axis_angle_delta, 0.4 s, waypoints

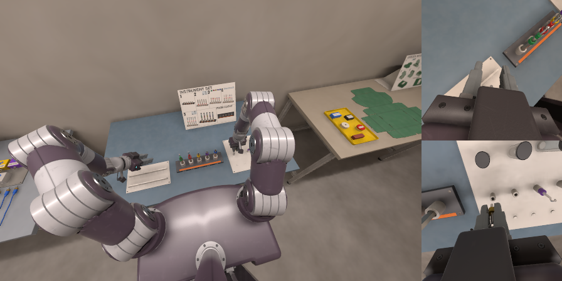R 417 -275 80, 0 0 -100, 0 -100 0, 11. L 421 248 179, 43 -52 -74, -76 -65 1, 34. Base. Camera 11 -16 890, 53 -12 -84, -23 -97 0

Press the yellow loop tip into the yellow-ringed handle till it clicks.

right position: 0.0 5.6 7.2; rotation: 0.26 0.97 -0.03 0.4; gripper: 0.0
left position: 0.0 0.0 0.0
base: 0.0 0.0 0.0
